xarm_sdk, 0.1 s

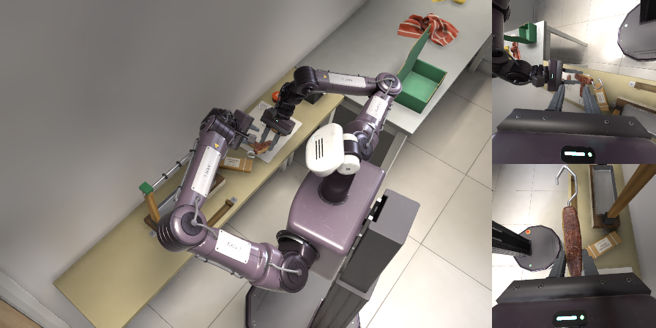R 364 -235 979, 11 56 -82, 99 -10 6, 29. L 373 -134 1138, -22 -60 -77, 9 77 -63, 34. Base. Camera -26 623 2230, 27 -49 -83, -86 -51 2
right.set_servo_cartesian([364.4, -234.9, 978.6, 175.9, -34.5, 86.5])
right.set_gripper_position(225)
left.set_servo_cartesian([373.3, -134.5, 1138.1, -140.4, -6.9, 167.8])
left.set_gripper_position(264)
base.move(0.0, 0.0, 0.0)

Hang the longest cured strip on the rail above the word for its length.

right.set_servo_cartesian([358.5, -218.7, 998.5, 169.7, -36.7, 97.6])
right.set_gripper_position(212)
left.set_servo_cartesian([373.4, -134.5, 1138.0, -140.4, -6.9, 167.9])
base.move(-0.1, -0.1, 0.0)
